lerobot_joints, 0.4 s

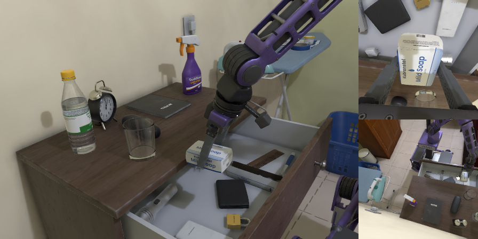R joints 29 36 -9 97 -15 34 54, 454 -387 893, 5 -33 -94, 98 19 -1, 65. Torso joints 78. Camera 929 12 1271, -63 -66 -41, -70 71 -6
{"j1.pos": 29.2, "j2.pos": 35.7, "j3.pos": -9.2, "j4.pos": 97.0, "j5.pos": -15.1, "j6.pos": 34.4, "j7.pos": 54.4, "grip.pos": 81, "t1.pos": 77.8}

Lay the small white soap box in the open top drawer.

{"j1.pos": 25.0, "j2.pos": 48.6, "j3.pos": -14.6, "j4.pos": 92.9, "j5.pos": -12.8, "j6.pos": 29.0, "j7.pos": 67.5, "grip.pos": 77, "t1.pos": 77.9}
